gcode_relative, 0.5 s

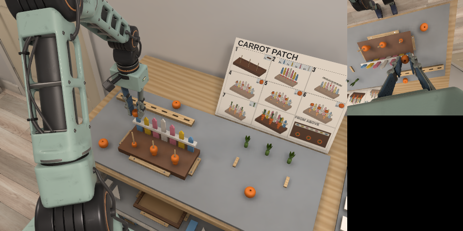R 473 200 163, 0 0 -100, -6 100 0, 24. Base. Camera -94 -262 912, 59 33 -73, 46 -89 -3

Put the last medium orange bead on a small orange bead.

G91 G1 X-40.3 Y-8.3 Z-20.8 A-0.1 B-0.2 C-3.1 S19.8
